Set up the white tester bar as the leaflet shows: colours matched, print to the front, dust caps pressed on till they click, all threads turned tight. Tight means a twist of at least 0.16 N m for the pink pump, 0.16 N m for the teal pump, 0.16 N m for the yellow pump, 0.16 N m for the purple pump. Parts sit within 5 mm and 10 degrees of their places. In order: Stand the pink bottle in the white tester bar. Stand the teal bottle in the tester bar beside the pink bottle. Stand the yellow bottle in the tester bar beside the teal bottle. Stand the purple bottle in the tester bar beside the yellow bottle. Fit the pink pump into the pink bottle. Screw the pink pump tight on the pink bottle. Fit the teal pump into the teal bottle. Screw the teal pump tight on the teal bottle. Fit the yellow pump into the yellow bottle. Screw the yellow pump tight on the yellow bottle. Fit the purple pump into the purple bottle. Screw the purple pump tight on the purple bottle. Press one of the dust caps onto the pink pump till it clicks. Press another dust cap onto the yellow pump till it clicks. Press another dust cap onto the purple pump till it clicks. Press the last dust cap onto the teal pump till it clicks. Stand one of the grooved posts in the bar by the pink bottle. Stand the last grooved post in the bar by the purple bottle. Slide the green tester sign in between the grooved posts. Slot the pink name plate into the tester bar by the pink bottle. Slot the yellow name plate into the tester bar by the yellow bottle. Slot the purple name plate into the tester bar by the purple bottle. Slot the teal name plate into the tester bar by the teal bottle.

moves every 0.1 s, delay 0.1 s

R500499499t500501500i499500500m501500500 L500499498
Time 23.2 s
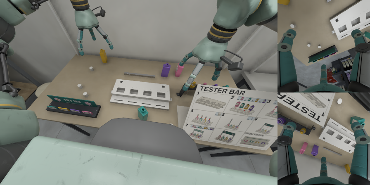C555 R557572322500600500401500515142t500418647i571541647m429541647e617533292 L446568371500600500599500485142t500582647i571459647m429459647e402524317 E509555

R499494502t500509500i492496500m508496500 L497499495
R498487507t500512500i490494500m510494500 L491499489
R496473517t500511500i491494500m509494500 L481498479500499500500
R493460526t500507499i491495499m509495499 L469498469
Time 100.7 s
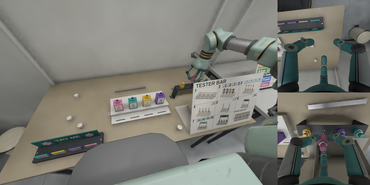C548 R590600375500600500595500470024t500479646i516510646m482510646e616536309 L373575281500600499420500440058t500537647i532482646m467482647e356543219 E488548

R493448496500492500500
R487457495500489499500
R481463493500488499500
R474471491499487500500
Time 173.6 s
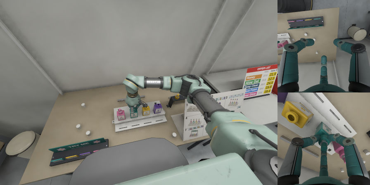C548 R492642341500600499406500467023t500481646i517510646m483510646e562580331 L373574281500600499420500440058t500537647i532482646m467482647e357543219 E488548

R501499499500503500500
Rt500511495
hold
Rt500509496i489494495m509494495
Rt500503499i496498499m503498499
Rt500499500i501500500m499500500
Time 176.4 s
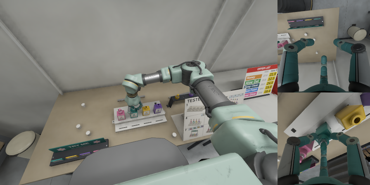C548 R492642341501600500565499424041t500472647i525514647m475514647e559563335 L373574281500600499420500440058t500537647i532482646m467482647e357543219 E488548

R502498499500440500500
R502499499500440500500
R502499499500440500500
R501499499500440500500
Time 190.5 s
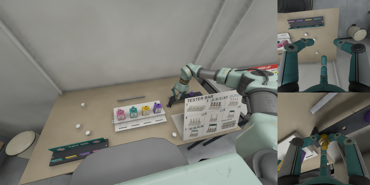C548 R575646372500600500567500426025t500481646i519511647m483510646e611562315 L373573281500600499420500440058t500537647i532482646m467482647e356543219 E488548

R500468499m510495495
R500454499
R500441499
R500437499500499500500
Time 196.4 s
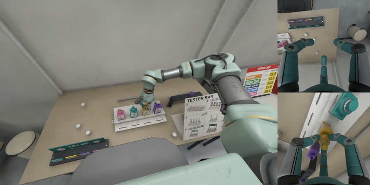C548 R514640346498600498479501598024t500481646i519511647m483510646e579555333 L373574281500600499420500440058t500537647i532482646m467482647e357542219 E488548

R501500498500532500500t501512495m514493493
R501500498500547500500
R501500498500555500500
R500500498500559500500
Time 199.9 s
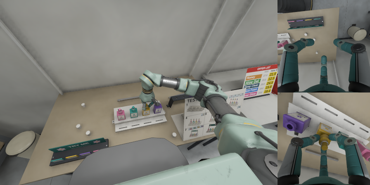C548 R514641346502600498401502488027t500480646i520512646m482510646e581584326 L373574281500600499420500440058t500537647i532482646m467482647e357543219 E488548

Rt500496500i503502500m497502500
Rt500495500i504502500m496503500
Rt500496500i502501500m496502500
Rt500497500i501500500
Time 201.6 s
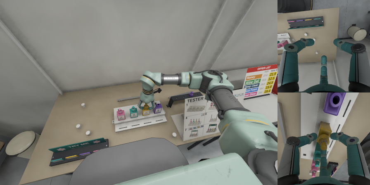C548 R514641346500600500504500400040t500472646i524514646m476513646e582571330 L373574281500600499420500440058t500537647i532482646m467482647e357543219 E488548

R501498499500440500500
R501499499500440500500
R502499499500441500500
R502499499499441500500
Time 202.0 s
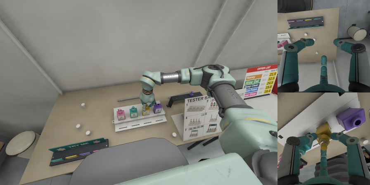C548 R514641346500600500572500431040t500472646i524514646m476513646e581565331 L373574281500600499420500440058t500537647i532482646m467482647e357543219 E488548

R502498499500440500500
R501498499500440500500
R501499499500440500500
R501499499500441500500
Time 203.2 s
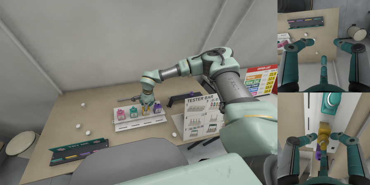C548 R514641346500600501505499600040t500472646i524514646m476513646e575549333 L373574281500600499420500440058t500537647i532482646m467482647e357543219 E488548

hold
hold
hold
R501499499
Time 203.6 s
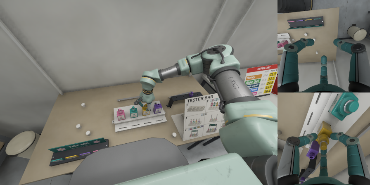C548 R514641346500600500479500598040t500473646i524514646m476513646e575548334 L373574281500600499420500440058t500537647i532482646m467482647e357543219 E488548

hold
Rt500504500i496498500m503499500
hold
Rt500504500i496497500m503498500
Rt500504500i496497500m503498500
Rt500504500i496497500m503498500
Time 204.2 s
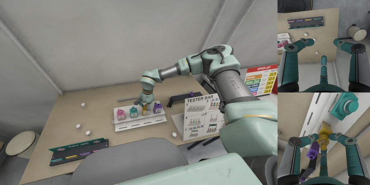C548 R514641346500600500479500598032t500476646i521512647m479512646e575548334 L373574281500600499420500440058t500537647i532482646m467482647e357543219 E488548

Rt500504500i496498500m503498500
Rt500499501i499500500m501500501
Rt500505498i492496496m507496497
Rt500512495i485491492m514492493
Rt500517492i479488488m520489489
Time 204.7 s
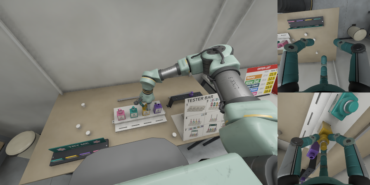C548 R514641346500600500479500598026t500479647i518510646m481511646e575548334 L373574281500600499420500440058t500537647i532482646m467482647e357543219 E488548

R501499499501508500500m519489489
R501500499501524500500i481489489
R501500499500540500500t500515493
R502500499500552500500t500512494i484491491m515491492
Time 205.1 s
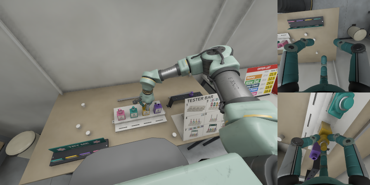C548 R514641346500600500497500600024t500480646i517510646m482510646e575549334 L373574281500600499420500440058t500537647i532482646m467482647e357543219 E488548

R502499500500557500500t500510495i487492493m512492494
R501499499501559500500
R501500499501560500500t500512495i485491492m514491493
R501500499500560500500t500511495i486492493m513492493
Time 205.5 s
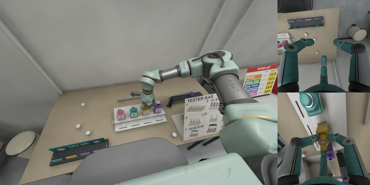C548 R514641346501600500564500577024t500480646i517509646m482510646e577553333 L373574281500600499420500440058t500537647i532482646m467482647e357543219 E488548

R501499499500560501500t500513494i484491491m515491492
R501499499500560500500t500514493i482490490m517490490
R501500499501560500500t500515493i481490489m518489490
R501499499500560500500
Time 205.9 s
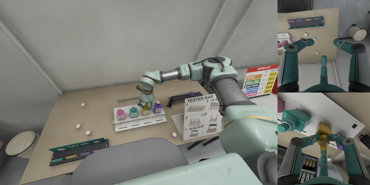C548 R514641346500600500599500511024t500480646i517509646m482510646e579558332 L373574281500600499420500440058t500537647i532482646m467482647e357543219 E488548

R501499499500560500500
R501499499500560500500
R501500499501559500500
R501500499501559500500
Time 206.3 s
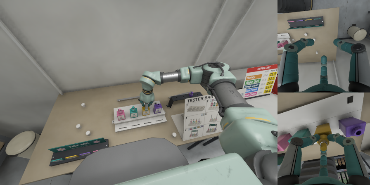C548 R514641346500600499579499439024t500480646i517510646m482510646e580563332 L373574281500600499420500440058t500537647i532482646m467482647e357543219 E488548

R501499499500560500500
R501499499500560500500
R501500499500560500500
R501500499500560500500
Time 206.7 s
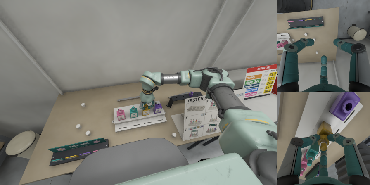C548 R514641346500600500514500401024t500480646i517510646m482510646e581569330 L373574281500600499420500440058t500537647i532482646m467482647e357543219 E488548

R501499499500560500500i482489490
R501499499500560500500
R501500499500559500500
R501500499500559500500
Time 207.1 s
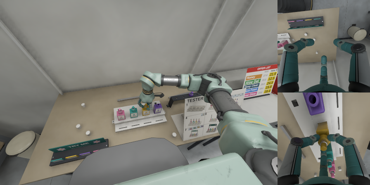C548 R514641346500600500441500419024t500480646i517509646m482510646e582576329 L373574281500600499420500440058t500537647i532482646m467482647e357543219 E488548

R501499499500557500500
R501499499501552500500
R501499499501539500500t500513494i485490492m515491492
R501499499500521500500t500510496i488492494m512493494
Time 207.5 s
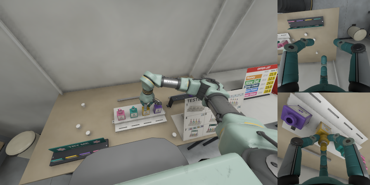C548 R514641346500600500403500476024t500480646i517509646m482510646e582582327 L373574281500600499420500440058t500537647i532482646m467482647e357543219 E488548

hold
R501499500500501500500
Rt500511495
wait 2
Rt500508497i491494496m509494496
Rt500503499i497498499m503498499
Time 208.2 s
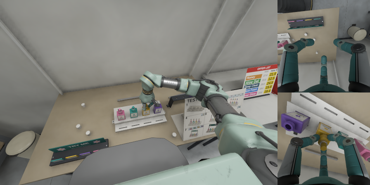C548 R514641346500600500401500488026t500479646i518509647m482510646e581583326 L373574281500600499420500440058t500537647i532482646m467482647e357543219 E488548

Rt500499500i501500500m499500500
Rt500498500i502501500m498501500
Rt500497500i502501500m497502500
Rt500496500i503502500m497502500
Rt500496500i505503500m497502500
Rt500497500i504503500
Rm498501500
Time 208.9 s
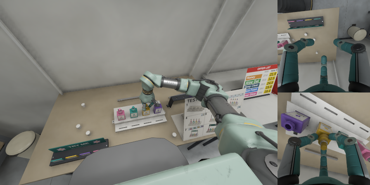C548 R514641346500600500401500488034t500475646i521511647m478512646e581583326 L373574281500600499420500440058t500537647i532482646m467482647e357543219 E488548

Rt500499500
R502499499500497500500
R502499499500484500500
R501498499500467500500
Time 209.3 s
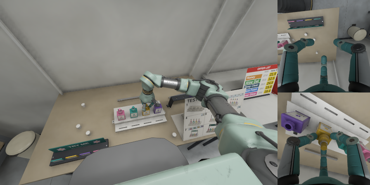C548 R514642346500600500401500485040t500472647i524514647m476513646e581583326 L373574281500600499420500440058t500537647i532482646m467482647e357543219 E488548

R501498499500452501500
R501498499500443501500m500501500
R501498499500439500500
R501498499500438500500
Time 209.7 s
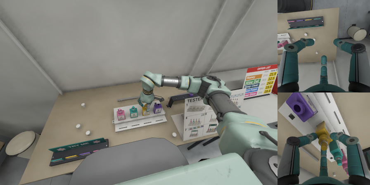C548 R514641346500600500428500431040t500472647i524514647m476514646e582579327 L373574281500600499420500440058t500537647i532482646m467482647e357543219 E488548

R501499499500438500500
R501499499500438500500
R501499499500438500500
R501498499500438500500
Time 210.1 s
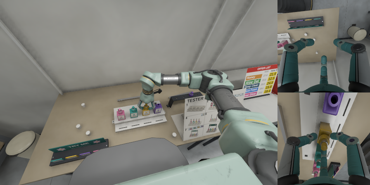C548 R514641346500600500499500400040t500472647i524514647m476514646e582572330 L373574281500600499420500440058t500537647i532482646m467482647e357543219 E488548

R501499499500439500500
R501499499500439500500
R501499499500438500500
R502498499500438500500
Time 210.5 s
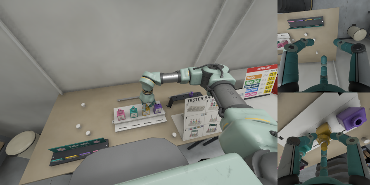C548 R514641346501600500571500429040t500472647i524514647m476514646e580565331 L373574281500600499420500440058t500537647i532482646m467482647e357543219 E488548

R502498499499438500500
R502499499499438500500
R501499499500438500500
R501499499500438501500
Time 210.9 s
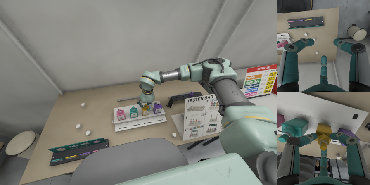C548 R514641346501600500600499501040t500472647i524514647m476514646e579559332 L373574281500600499420500440058t500537647i532482646m467482647e357543219 E488548

R501499499500438500500
R501499499500439500500
R501498499500439500500
R501499499500438500500
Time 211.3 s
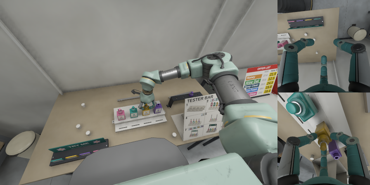C548 R514641346500600500569499572040t500472647i524514647m476514646e577554333 L373574281500600499420500440058t500537647i532482646m467482647e357543219 E488548

R501498499500438500500
R501499499500439500500
R502498499499444500500
R502499499500451500500
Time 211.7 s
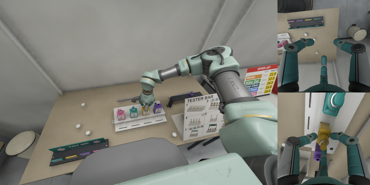C548 R514641346500600500498500600040t500472647i524514647m476514646e575549334 L373574281500600499420500440058t500537647i532482646m467482647e357543219 E488548

R501499499500469500500
R501499499500486500500
hold
hold
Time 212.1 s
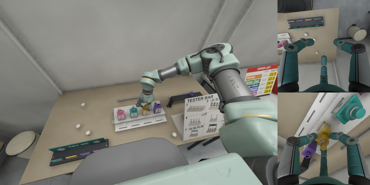C548 R514641346500600500462500593040t500472647i524514647m476514646e574547334 L373574281500600499420500440058t500537647i532482646m467482647e357543219 E488548

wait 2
Rt500504500i496498500m503498500
Rt500505500i495498500
Rt500505500i495498500m503498500
Rt500505500i495498500m503498500
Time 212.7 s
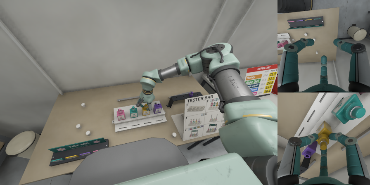C548 R514641346500600500463500593033t500476647i521512647m478513646e574547334 L373574281500600499420500440058t500537647i532482646m467482647e357543219 E488548

Rt500505500i496497500m503498500
Rt500505500i495497500m503498500
Rt500499500i500499500m504498501
Rt500504498i495496497m503498498
Rt500511495i487492493m511494494
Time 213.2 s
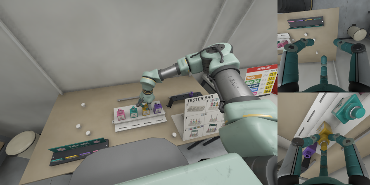C548 R514641346500600500463500593027t500479647i518511648m481511647e574547334 L373574281500600499420500440058t500537647i532482646m467482647e357543219 E488548

Rt500514494i484491491m513492492
R501499499500502500500i485491492
R501499499500516500500t500512495m512492494
R501500499500533500500
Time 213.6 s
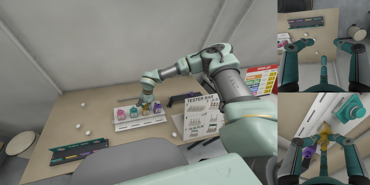C548 R514641346500600500463500593024t500481646i517510646m482511646e574547334 L373574281500600499420500440058t500537647i532482646m467482647e357543219 E488548

R501500499500549500500
R501500499501557500500
R501500499501561500500
R502500499501562500500t500513494i483490491m514491492
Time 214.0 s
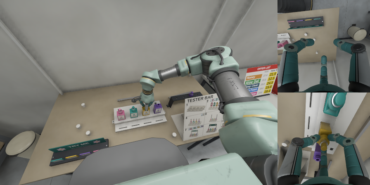C548 R514641346500600500516500599024t500481646i517510646m482511646e575550334 L373574281500600499420500440058t500537647i532482646m467482647e357543219 E488548

R502499499500562501500t500515493i481489490m516490491
R501499499500562500500t500516492i479488488m518489490
R501499499500562500500
R501500499500562500500
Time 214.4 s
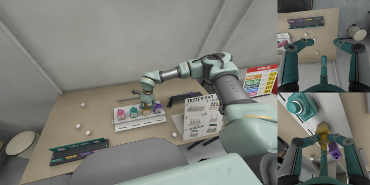C548 R514642346500600500581500558023t500481646i517510646m483511646e578555333 L373574281500600499420500440058t500537647i532482646m467482647e357543219 E488548

R502499499501562500500m517488490
R501499499501562500500
R501499499500562500500
R501499499500562500500
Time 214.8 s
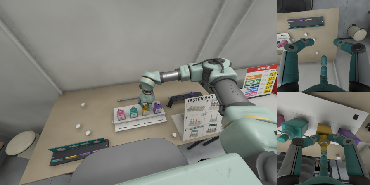C548 R514642346500600500598500482023t500481646i517510646m483510646e579560332 L373574281500600499420500440058t500537647i532482646m467482647e357543219 E488548

R501499499500562500500e504520496
R501499499500562500500
R501500499500562500500
R501499499500562500500
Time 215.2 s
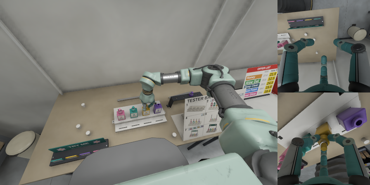C548 R514642346500600500556500417023t500481646i517510646m482510646e581567331 L373574281500600499420500440058t500537647i532482646m467482647e357543219 E488548

R501499499500562500500
R501499499500562500500
R501499499500562500500
R501499499500562500500
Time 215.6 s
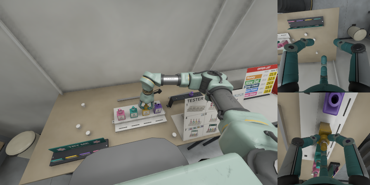C548 R514642346500600499480499402023t500481646i517510646m482510646e582573329 L373574281500600499420500440058t500537647i532482646m467482647e357543219 E488548

R501499499501562500500
R501500499501561500500
R501500499500556500500
R501499499500548500500
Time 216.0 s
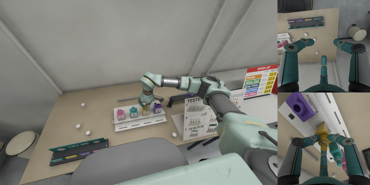C548 R514642346500600500416500445023t500481646i517510646m482510646e582580327 L373574281500600499420500440058t500537647i532482646m467482647e357543219 E488548

R501499499500531500500
Rt500511495i486492493m512492494
hold
hold
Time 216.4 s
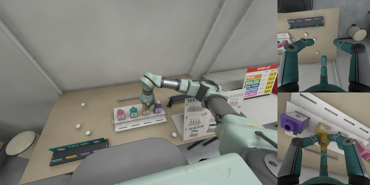C548 R514642346500600500401500488023t500481646i517510646m482510646e581584326 L373574281500600499420500440058t500537647i532482646m467482647e357543219 E488548

Rt500509497i489494495m509494496
Rt500503499i496498499m503498499
Rt500499500i501500500m499500500
Rt500498500i502501500m498501500
Rt500497500i502502500m497502500
Rt500496500i503502500m497502500
Rt500494499i505503499m496502500
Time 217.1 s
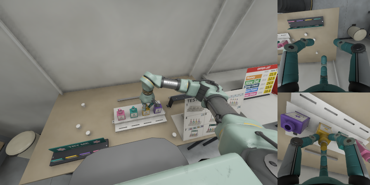C548 R514642346500600500401500487028t500478647i519511647m481511646e581584326 L373574281500600499420500440058t500537647i532482646m467482647e357543219 E488548

Rt500496500i504502500
hold
Rt500499500
R501499500500498500500
